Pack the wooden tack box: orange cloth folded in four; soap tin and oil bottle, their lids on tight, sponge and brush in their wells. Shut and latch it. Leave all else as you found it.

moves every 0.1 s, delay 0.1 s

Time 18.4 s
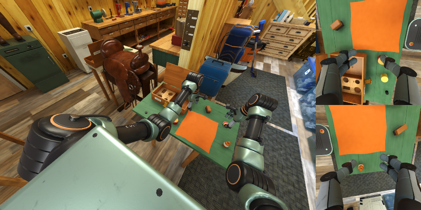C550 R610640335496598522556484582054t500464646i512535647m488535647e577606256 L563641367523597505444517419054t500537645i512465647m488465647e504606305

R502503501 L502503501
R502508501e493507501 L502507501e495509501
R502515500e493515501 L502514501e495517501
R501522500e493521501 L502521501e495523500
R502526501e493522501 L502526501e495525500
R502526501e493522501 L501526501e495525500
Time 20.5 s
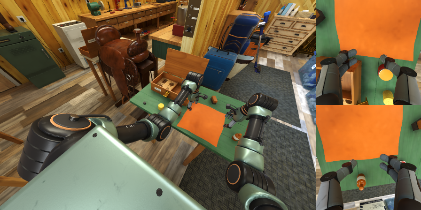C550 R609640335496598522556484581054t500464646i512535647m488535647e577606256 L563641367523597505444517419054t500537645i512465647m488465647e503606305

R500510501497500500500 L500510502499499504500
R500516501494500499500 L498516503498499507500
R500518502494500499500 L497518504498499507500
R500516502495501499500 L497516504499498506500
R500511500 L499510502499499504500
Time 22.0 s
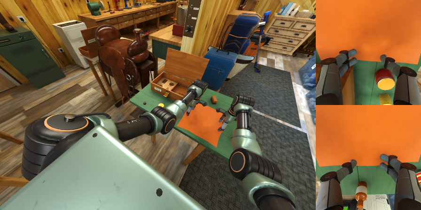C550 R608657337501600500555500584054t500464646i512535647m488535647e578596264 L562657367500600500445500417054t500537645i512465647m488465647e508598309

R501507500
L502504501
hold
hold
hold
hold
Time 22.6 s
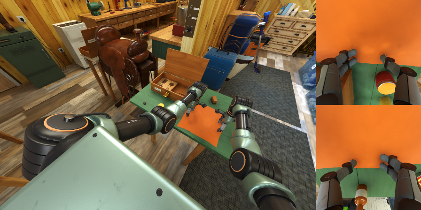C550 R608659337501600501555499584054t500464646i512535647m488535647e578595264 L562659367501600501445501417054t500537645i512465647m488465647e508597310

R501503501
R502504501 L502503500
hold
L502503501
hold
R501502501
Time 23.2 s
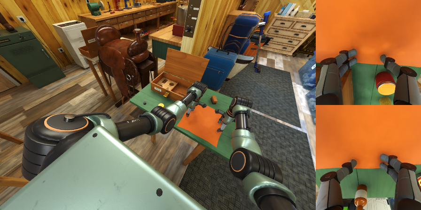C550 R608660337501600500555499584054t500464646i512535647m488535647e578595264 L562660367500600501445501417054t500537645i512465647m488465647e508598310

hold
R501502501
hold
R500502502
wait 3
R502503500 L502503501
R502504500
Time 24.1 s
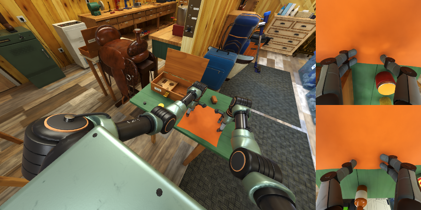C550 R608660337501600501555499584054t500464646i512535647m488535647e578595264 L562660367501600501445501417054t500537645i512465647m488465647e508598310

L502503501
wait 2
R501503501 L502503501
R501504501 L503504501
Lm500499500
Rm500501500 L502504501
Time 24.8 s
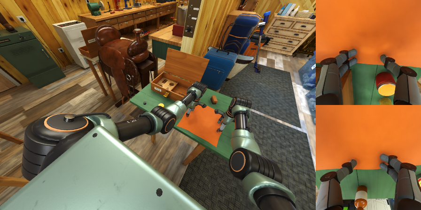C550 R608660337501600501555499584054t500464646i512535647m488535647e578595264 L562660367501600501445501417054t500537645i512465647m488465647e508597310

Ri500501500 Li500499500m500498500
hold
Rt500504500i500496500m500496500 Lt500496500i500504500m500504500
Rt500505500i500495500m500495500 Lt500495500i500505500m500505500
Rt500505500 Lt500495500
R502504501t500505500i500495500m500495500 Lt500495500i500505500m500505500
Rt500505500i500495500m500495500 Lt500495500i500505500m500505500
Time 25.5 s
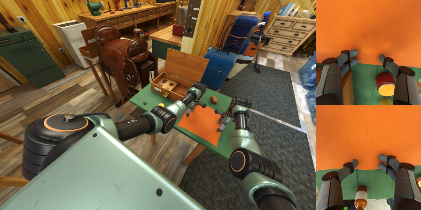C550 R608660337501600501555499584047t500467646i512531647m488531647e578595264 L562660367501600501445501417047t500533646i512469647m488469647e508597310

Rt500505500i500495500m500495500 Lt500495500i500505500m500505500
Rt500506500i500495500m500495500 Lt500495500i500505500m500505500
Rt500506500i500495500m500495500 Lt500495500i500505500m500505500
Rt500506500i500495500m500495500 Lt500495500i500505500m500505500
Rt500506500i500495500m500495500 Lt500495500i500505500m500505500
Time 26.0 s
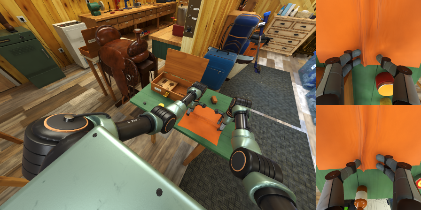C550 R608660337501600501555499584035t500473646i512526647m488526647e578595265 L562660367501600501445501417035t500527646i512475647m488475646e509597311

Rt500506500i500495500m500495500 L502504501t500495500i500505500m500505500
Rt500506500i500495500m500495500 Lt500495500i500505500m500505500
Rt500506500i500495500m500495500 Lt500495500i500505500m500505500
Rt500506500i500495500m500495500 Lt500494500i500505500m500505500
Rt500506500i500495500m500495500 Lt500494500i500505500m500505500
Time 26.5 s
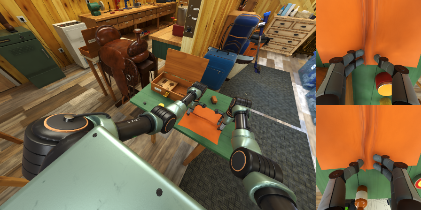C550 R608660337501600500555499584020t500481646i512518647m488518647e579595265 L562660367501600501445501417021t500521646i512482647m488482646e509597311

Rt500506499i500495500m500495500 Lt500494500i500505500m500505500
Rt500507499i500495500m500495500 Lt500494500i500505500m500505500
Rt500506500i500494500m500495500 Lt500494500i500505500m500505500
Rt500505500i500495500m500495500 Lt500494500i500505500m500505500
Rt500505500i500495500m500495500 Lt500494500i500505500m500505500
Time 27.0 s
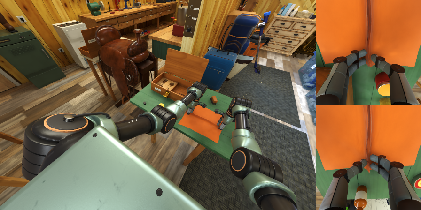C550 R608660337501600501555499584005t500489646i512511647m488511647e578595265 L562660367501600500445501417007t500513646i512489647m488489647e509597311

R501504501t500506500i500495500m500495500 Lt500494500i500506500m500505500
Ri500495500m500495500 Lt500494500i500506500m500505500
Ri500494499m500494499 Lt500493499i500506499m500505500
Rt500502499i500492499m500493499 Lt500497499i500508499m500507500
Rt500505498i500496498m500496498 Lt500495497i500504498m500503498
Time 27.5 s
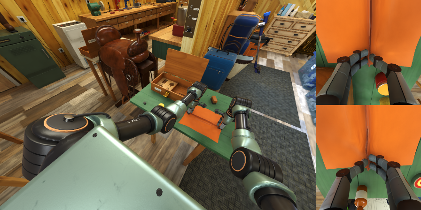C550 R608660337501600501555499584000t500491647i512508648m488509648e579595265 L562660367501600501445501417000t500510647i512493648m488493648e509597311

Rt500515493i500489495m500489495 Lt500484493i500512495m500511495
Rt500525487i500482491m500482491 Lt500474487i500518491m500517491
Rt500531481i500477487m500477487 Lt500468482i500524487m500523488
Rt500530482m500477488
hold
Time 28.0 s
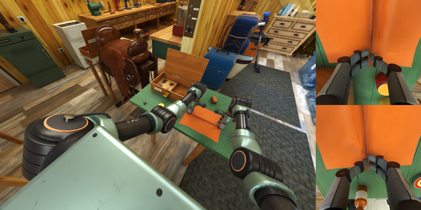C550 R608660337501600501555499584000t500491647i512507648m488508648e578595265 L562660367501600501445501417000t500510647i512494648m488494647e509597311

Lm500522488
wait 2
R503495503502500501500 L503495503500500498500
R504483505505500502500 L504484505501500495500
R506472507507500501500 L506472508502500493500
R508465510509500501500 L508465511503500492500
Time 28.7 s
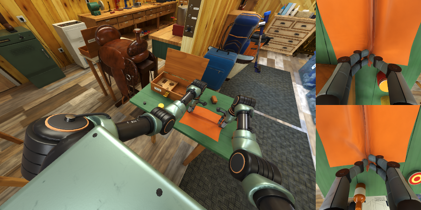C550 R608656338500600504555497584000t500491647i512507648m488508648e578597263 L562657368504600501445503417000t500510647i512494648m488494647e507599309

R513464517511499500500 L513463518505501490500
R518467524512499498500 L517467525507501489500
R521471529513499496500 L520471530509501490500
R523475532514499494500 L522475533511500490500
R524482534515500492500 L524481534513500489500
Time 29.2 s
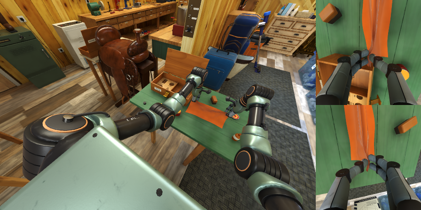C550 R616636350503596527553475581000t500491647i512507648m488508648e581594264 L571636380524596514446525419000t500510647i512494648m488494647e507596313

R523488534515500491500 L524488533514500490500
R520493528513500492500 L520493528512500492500
R515497520509500495500 L515496521508500494500
R509500512505500497500 L509499512505500497500
L504501505502500499500
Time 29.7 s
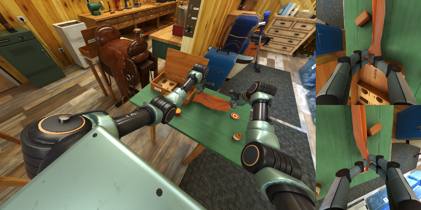C550 R626630365515587547548452573000t500492647i512508648m488508648e584587266 L581630395538587532452548427000t500510647i512493648m488494647e508589317

hold
hold
hold
hold
hold
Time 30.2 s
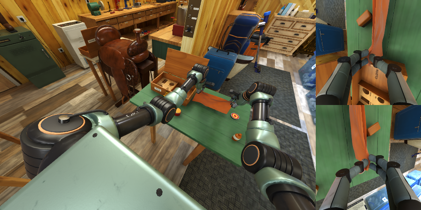C550 R626630365515586548548451573000t500492647i512508648m488508648e585587266 L581630395538586533452549427000t500510647i512493648m488494647e508589317

hold
hold
hold
hold
hold
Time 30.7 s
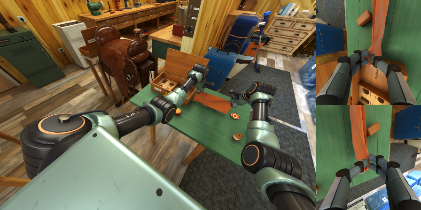C550 R626630365515586548548451573000t500492647i512508648m488508648e584587266 L581630395538586533452549427000t500510647i512493648m488494647e508589317

hold
R498508495498500501500 L498508495498500501500
R494514489496500503500 L494514489496500503500
R490518483493500505500 L490518483493500505500
R488517479491500506500 L488517479491500506500
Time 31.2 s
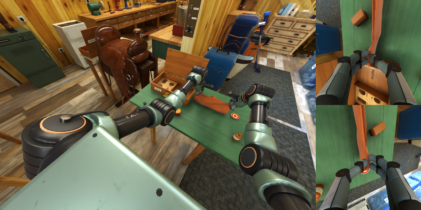C550 R624633362513589544549455575000t500492647i512508648m488508648e584590265 L578633392536589529451545425000t500510647i512493648m488494647e508592316

R486519477490500507500 L487519477490500507500
R486520479490500507500 L487520479490500507500
R487522480490500506500 L488521480491500506500
R488524480491500506500 L488524481491500506500
R489526481492500506500i500477488 L489526482491500506500
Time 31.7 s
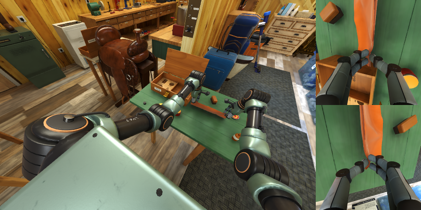C550 R616644349502596527553476581000t500492647i512507647m488508648e581595263 L570644379525596513447525419000t500510647i512494648m488494647e506597313

R490526483492500506500 L490526483492500506500
R491524484492500505500 L490524484493500505500
R491522485493500504500 L491522485493500505500
R492520486494500504500 L492519487493500504500
R494515489495500504500 L494515490495500503500
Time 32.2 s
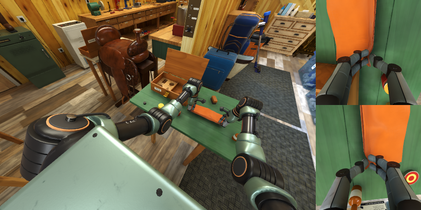C550 R609656339493599514555492583000t500492646i512507647m488508648e580599261 L564656370516599499445508417000t500510647i512494648m488494647e504601311

R498509494 L497510494497500502500
hold
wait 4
R502502500
hold
hold
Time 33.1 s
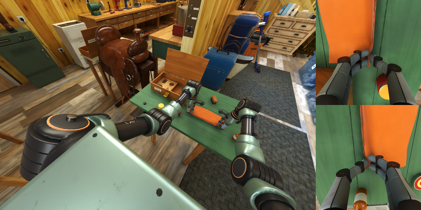C550 R608658337491599511555496583000t500493646i512507647m488507647e580600260 L562659367514599495445504417000t500510647i512494648m488494647e504602310

hold
hold
R501502499t500524485i500481490m500482490 L500501500t500474485i500520489m500518490
R500502498t500506494i500498496m500498496 L499502498t500493494i500501496m500500497
R499502496t500484499i500516499m500517500 L498502496t500517499i500480499m500479500
R498502495t500477500i500523500m500523501 L498502495t500525499i500475499m500474500
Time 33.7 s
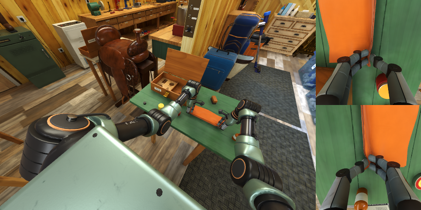C550 R608659336491599511555496583000t500492646i512507647m488507646e579601259 L562659367514599495445504417000t500509646i512493647m488494647e503603310

R496502493t500475501i500523501m500524501 L497501493t500527500i500473500m500473500
R494502491t500486500i500513500m500513500 L495502489t500515500i500485500m500485500
R493500489t500495500m500505500 L494500488t500505500i500494500
R493498490i500501500 L494497489m500499500
R496490494t500501500 L498487496
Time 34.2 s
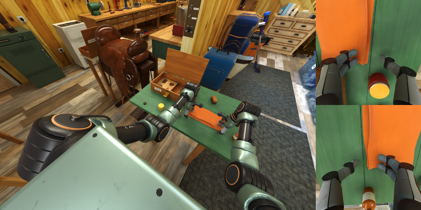C550 R605658332491599511555496583045t500468645i512530646m488530647e575607255 L558658362514599495445504417052t500535645i512466647m488466647e501608304

R501480501 L504477504
R508473511 L511470514
R513472518 L514472518
R513477517 L514483512500502501500
R509484513 L511496502500505501500
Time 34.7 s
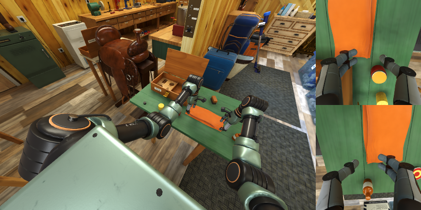C550 R606647334491599511555496583045t500469645i512530647m488531647e577603259 L561646365514599495445504417052t500535646i512466647m488466647e504603309

R505492507 L507501499
L503501500
hold
hold
hold
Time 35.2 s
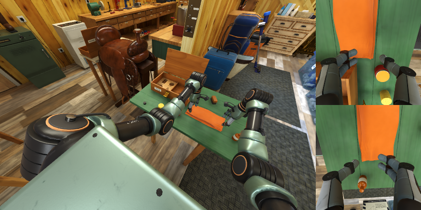C550 R608642337491599511555496583044t500469645i512530647m488531647e580598261 L563644365513599495441503419052t500535646i512466647m488466647e506600310

hold
R502500500 L502500501
R502494500e495493502 L502494501e496497500
R502486501e495484502 L502486501e496488499
R501479501e495479502 L502479500e496483499
R501476500e495479502 L501475500e496483500
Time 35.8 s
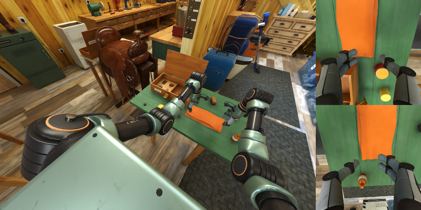C550 R608641337491599511555496583044t500469645i512530647m488531647e580599261 L563644365513599495441504419052t500535646i512466647m488466647e506601310

R501477500e495479502 L501476501e496483500
R502480501e495479502 L502480501e496483500
R502482501e495480502 L502482501e496484500
R502482501e495480502 L502482501e496485500
R501482501e494480502 L502482501e496484500
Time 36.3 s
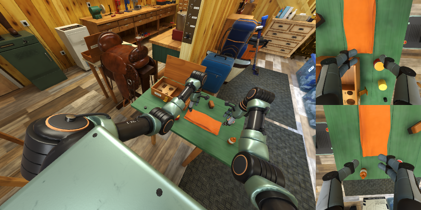C550 R608640337491599511555496583044t500469645i512530647m488531647e580599262 L563642365513599495441504419052t500535646i512466647m488466647e507601310

R501484500e494481501 L502484500e495485499
R501488500e494482500 L502488501e495486499
L502496501
hold
R502503501
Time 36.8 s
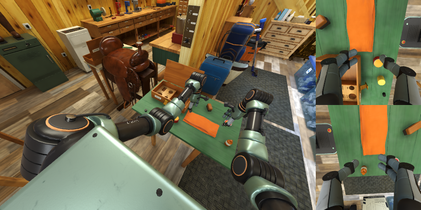C550 R608642337491599511555496583044t500469645i512530647m488531647e580598261 L564644365513599495441504419052t500535646i512466647m488466647e507600310

hold
hold
B500500499
B502500492
B507499479
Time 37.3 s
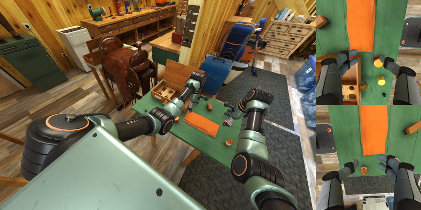C550 R608642337491599511555496583044t500469645i512530647m488531647e580598261 L563644365513599495441503419052t500535646i512466647m488466647e507600310

B512497464
B516496452
B519495441
B521495434
B522494430
